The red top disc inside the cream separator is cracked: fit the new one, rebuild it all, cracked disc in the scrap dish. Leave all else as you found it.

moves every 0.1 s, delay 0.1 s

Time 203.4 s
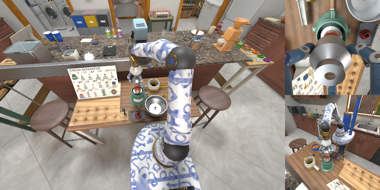C554 R490638386500600500464500407067t500454646i534519646m465519646e533550323 E494554

R500526500
R500528499
R500527499
R501525499
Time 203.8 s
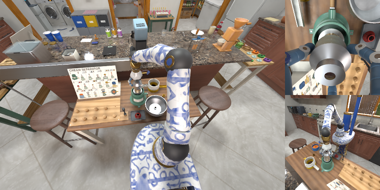C554 R490649386500600500463500407067t500454646i534519646m465519646e533553325 E494554

R500522500500500501500
R500517500
R500512500
R500508500
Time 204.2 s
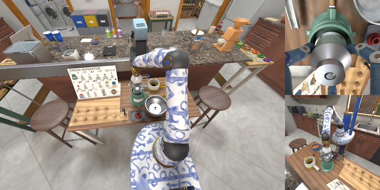C554 R490658386500600500464500407067t500454646i534519646m465519646e532557329 E494554

R500506499
hold
R500500500
hold
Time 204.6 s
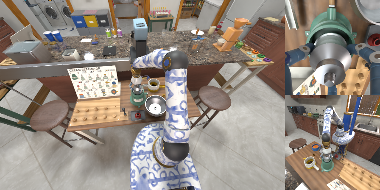C554 R490660386500600500464500407067t500454646i534519646m465519646e532557330 E494554

hold
Rt500512498i484491495m516491495
R500499500t500504500i495497499m506497499
R500498500t500499500i501500500m499500500
R500496500t500499500i501501500m499501500
R500489500t500498500i501501500m499501500
R501481500t500498500i502501500m498501500
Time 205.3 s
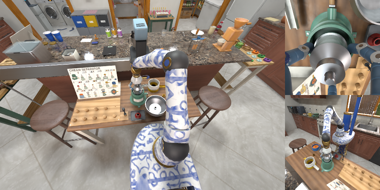C554 R490658386499600500463500407071t500452646i536520646m463521647e533557329 E494554

R501470500t500495500i506504500m494503500
R500462501t500492500i510506500m490506500
R502463500t500495500m492505500
R508470501t500499500
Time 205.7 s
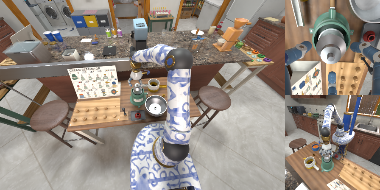C554 R490645386499600500464500407085t500446647i543524647m457524647e533553325 E494554

R521480503i502502500
R535488505m499501500
R547496507
R553504507
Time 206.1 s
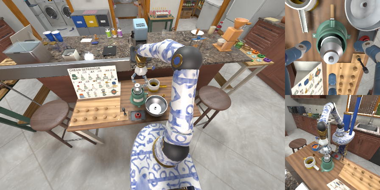C554 R501637388499600500464500407090t500446646i546526647m454526647e538549321 E494554

R554511507
R553515507
R551520507
R549524507
